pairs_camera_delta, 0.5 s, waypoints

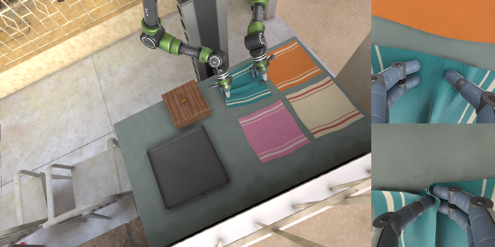R 220 -167 1200, 21 37 91, -34 -84 42, 0, tips 0 -6 141, 12 9 144, -12 8 144. L 403 -254 1192, 20 37 91, 45 78 -42, 36, tips 0 26 145, 12 -27 146, -12 -27 147. Base. Camera 1081, -20 -38 -90

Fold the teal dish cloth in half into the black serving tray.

R: position x=+1 y=+1 z=+3 rotation rx=-0.1 ry=+0.0 rz=+0.1 thumb thumb_x=+0 thumb_y=+11 thumb_z=-5 index index_x=+0 index_y=-11 index_z=-4 middle middle_x=+0 middle_y=-10 middle_z=-5 | L: position x=+2 y=+2 z=+4 rotation rx=+0.0 ry=+0.1 rz=-0.1 grip=-36 thumb thumb_x=+0 thumb_y=-24 thumb_z=-7 index index_x=+0 index_y=+22 index_z=-6 middle middle_x=+0 middle_y=+22 middle_z=-6 | base forward=+0 left=+0 turn_left=+0.0
